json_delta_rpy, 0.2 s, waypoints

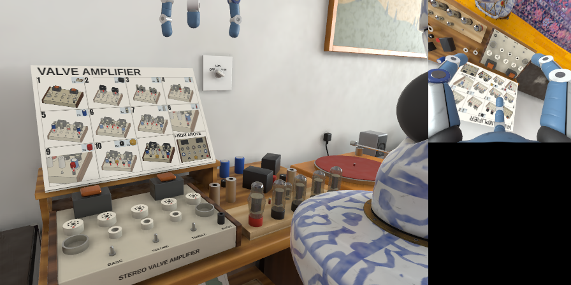R 358 236 1229, 1 0 -100, 4 100 0, 122, tips 0 -69 147, 60 34 147, -60 34 147. Base. Camera -84 456 1151, 84 -48 -25, -49 -87 1

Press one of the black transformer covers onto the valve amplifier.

{"arm": {"position": {"x": 18.6, "y": -35.3, "z": -32.6}, "rotation": {"roll": -0.1, "pitch": 0.1, "yaw": -5.4}, "grip": 0.75, "thumb": {"thumb_x": 0.0, "thumb_y": 5.5, "thumb_z": 0.0}, "index": {"index_x": -9.1, "index_y": -5.1, "index_z": 0.0}, "middle": {"middle_x": 9.1, "middle_y": -5.1, "middle_z": 0.0}}, "base": {"forward": 0.1, "left": 0.1, "turn_left": 0.0}}
